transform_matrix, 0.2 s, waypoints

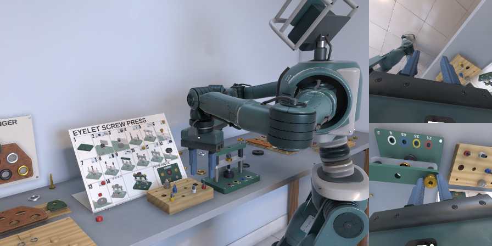R 382 -27 161, 0 0 -100, 27 96 0, 27. L 348 332 197, 0 -1 -100, 96 -27 1, 45. Base. Camera 134 1192 540, 28 -93 -22, -96 -29 -3
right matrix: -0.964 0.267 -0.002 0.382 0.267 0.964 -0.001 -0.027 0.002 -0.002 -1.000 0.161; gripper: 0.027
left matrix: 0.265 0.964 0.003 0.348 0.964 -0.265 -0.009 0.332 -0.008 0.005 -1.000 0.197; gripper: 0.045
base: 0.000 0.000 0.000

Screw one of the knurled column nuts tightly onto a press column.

right matrix: -0.755 0.656 -0.002 0.382 0.656 0.755 0.000 -0.028 0.002 -0.002 -1.000 0.160; gripper: 0.000
left matrix: 0.265 0.964 0.003 0.347 0.964 -0.265 -0.009 0.332 -0.008 0.005 -1.000 0.196
